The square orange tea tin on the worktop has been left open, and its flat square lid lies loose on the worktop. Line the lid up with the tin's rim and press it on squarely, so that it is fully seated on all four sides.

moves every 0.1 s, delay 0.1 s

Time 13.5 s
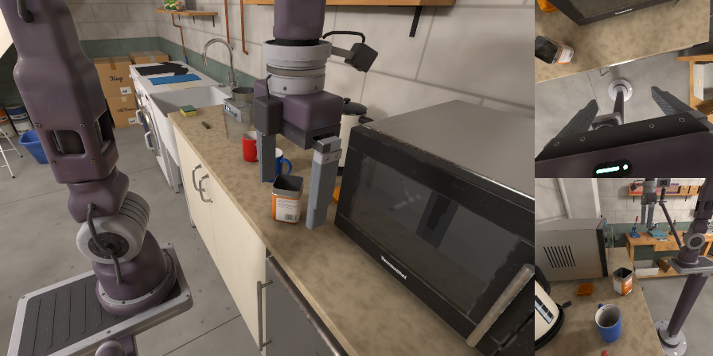C533 R513559326500600500550500413110e451488327

hold
R502502506
R504506515
R508511529501500499500
R511515542501500498500
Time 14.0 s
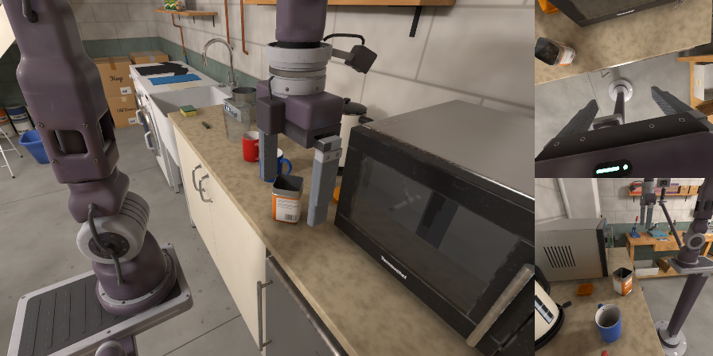C533 R514561331500600500550500413110e452488328

R514518552
R515521557502500498500
R516521558502500497500
R516521559
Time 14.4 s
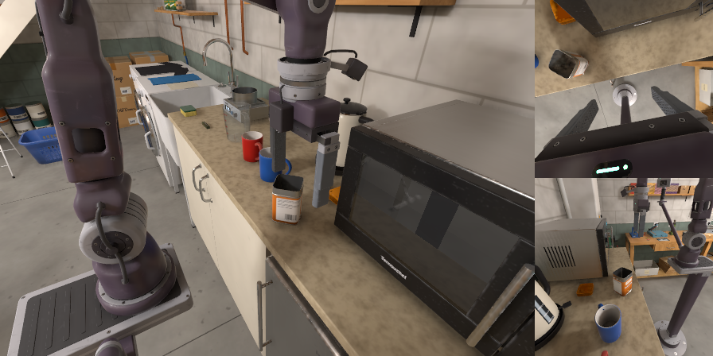C533 R520568351502600501550500413110e460489332

R516521558502499497500
R517521559503499498500
R517521558503500497500
R517521559503500497500
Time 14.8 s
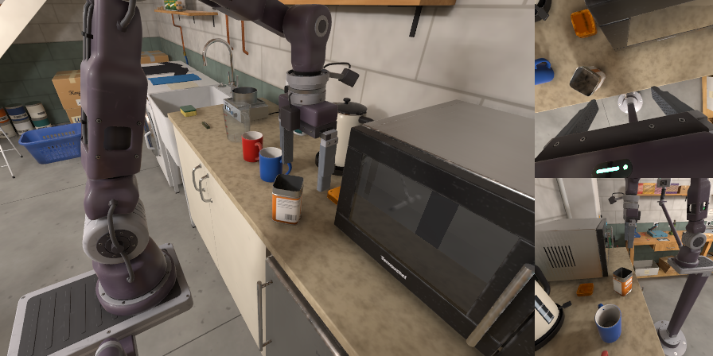C533 R526576372505600502550500414110e471492340

R516521559
R516521559502499498500
R518522558502500497500
R519523556503500497500
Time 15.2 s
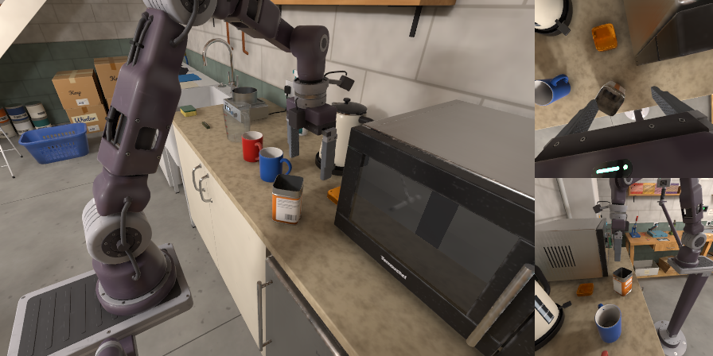C533 R531584394507600504551499414110e481499353

R524526553503500497500
R529529547502500497500
R536534540502500497500
R541537531
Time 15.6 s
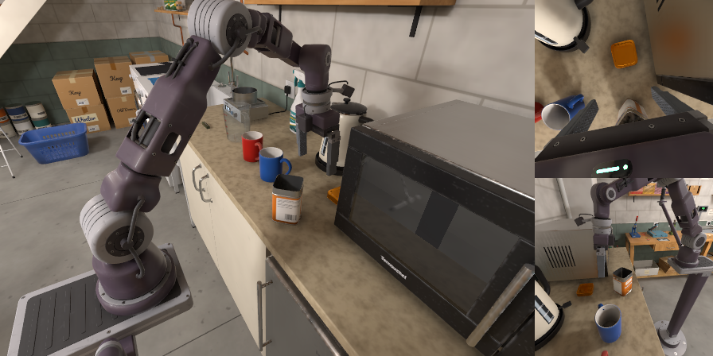C533 R541595412510599505550500414110e491511367

R545538522502500498500
R546537513
R541532507
R532525503
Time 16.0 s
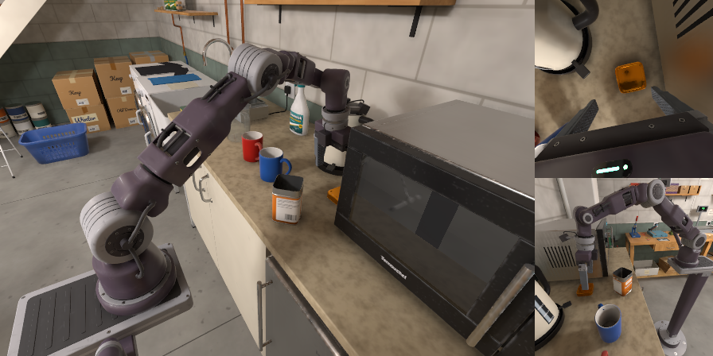C533 R557608418511599507550500414110e503529374

R520516501
hold
R504502500
hold
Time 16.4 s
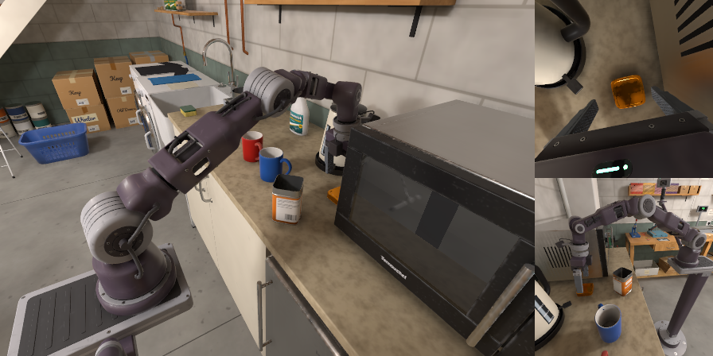C533 R562613419512599507550500414110e506535375

hold
R503507497
R505516494
R505526494
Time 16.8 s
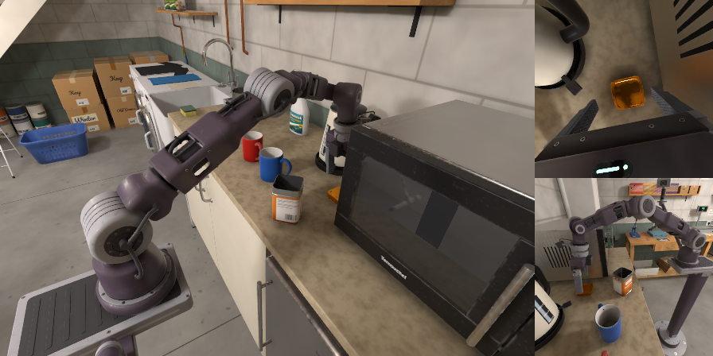C533 R563615418512599507550500414110e507536375

R503529496
R501526498
R501519499
R500511500
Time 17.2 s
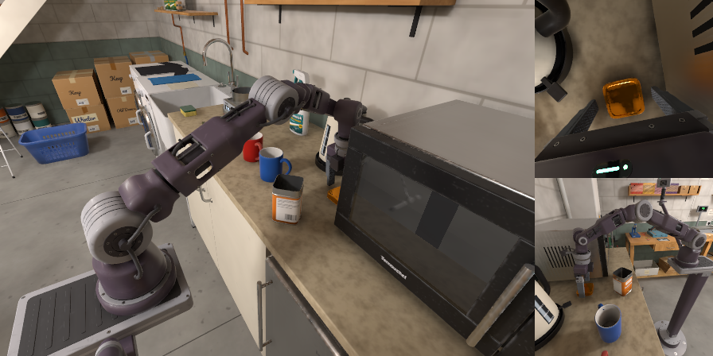C533 R564625417512599507550500414110e508539375

hold
R500501500
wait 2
R500500500500500500460
R500500500500500500460
R500500500500500500460
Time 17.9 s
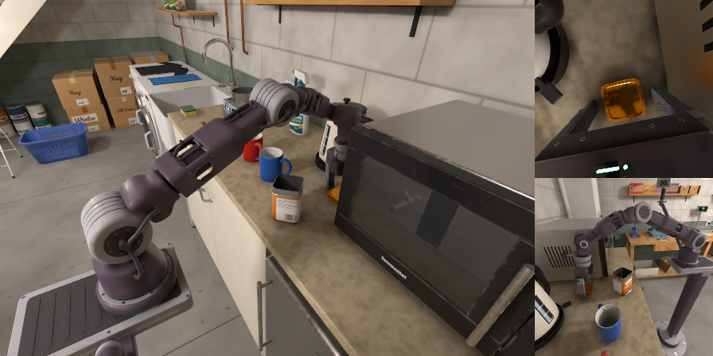C533 R564626417512599507550500414110e509540376

hold
R500500500500500500460
R500500500500500500490
R500494500500500500490
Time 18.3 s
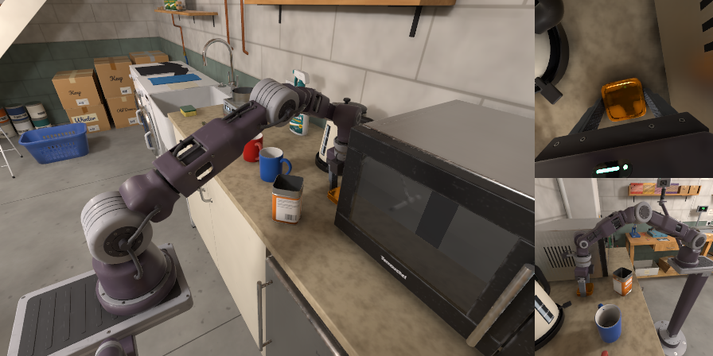C533 R564626417512599507550500414081e509540376

R500484500500500500490
R497470499500502500500
R491458496499505499500
R483452493499511499500
